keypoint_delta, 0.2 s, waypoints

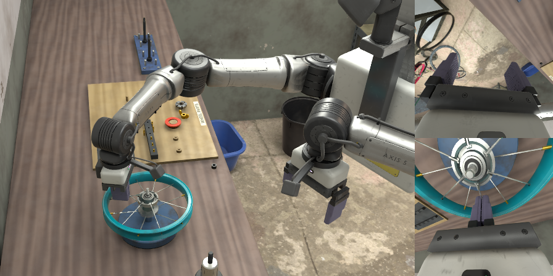R -167 879 948, 5 100 0, -12 0 -99, 0. L 230 690 748, 0 100 0, -64 0 77, 94. Base. Camera 1830, 3 60 80, 100 -5 0

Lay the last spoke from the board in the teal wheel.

R507502500485501500485501500 L500500500 B500500500
